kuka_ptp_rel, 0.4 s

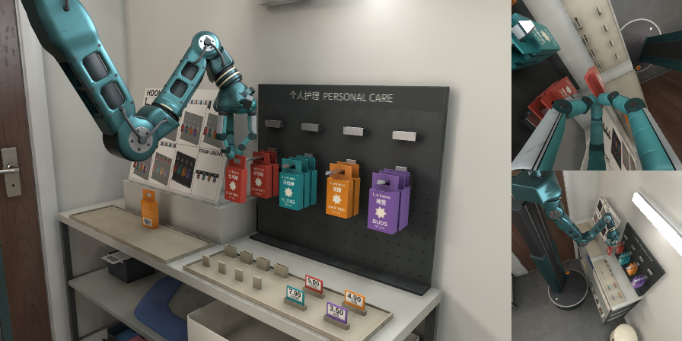R joints -29 20 121 -33 -112 -150, 439 135 255, -3 -2 -100, -92 38 2, 0, tips 0 -6 152, 10 6 152, -7 4 152. Torso joints 840. Base. Camera 265 -838 427, 22 95 -21, 97 -23 0

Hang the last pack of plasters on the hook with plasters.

PTP_REL {A1 0.44, A2 2.03, A3 -3.67, A4 -0.30, A5 -0.30, A6 1.50}
GRIP(0.0)
